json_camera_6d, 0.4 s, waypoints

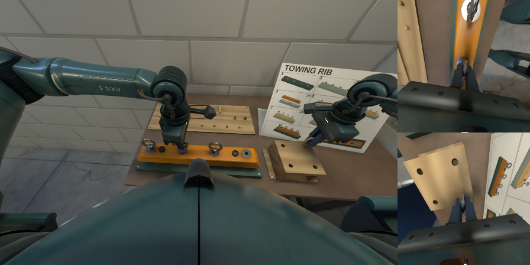R 397 32 468, 0 62 79, 6 -78 62, 9. L -56 37 430, 0 62 79, -16 78 -61, 9. Base. Head 0 52. Camera 1337, 0 -62 -79
{"right": {"position": [0.397, 0.032, 0.468], "rotation": [-0.998, -0.050, 0.042, 0.065, -0.784, 0.618], "gripper": 0.009}, "left": {"position": [-0.056, 0.037, 0.430], "rotation": [0.987, 0.129, -0.099, -0.162, 0.778, -0.608], "gripper": 0.009}, "base": [0.000, 0.000, 0.000], "head": [0.001, 0.907]}

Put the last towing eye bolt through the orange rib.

{"right": {"position": [0.388, -0.022, 0.397], "rotation": [-0.999, -0.040, 0.033, 0.052, -0.787, 0.615], "gripper": 0.000}, "left": {"position": [-0.057, 0.036, 0.430], "rotation": [0.739, -0.529, 0.417, 0.674, 0.582, -0.455], "gripper": 0.058}, "base": [0.000, 0.000, 0.000], "head": [0.003, 0.907]}
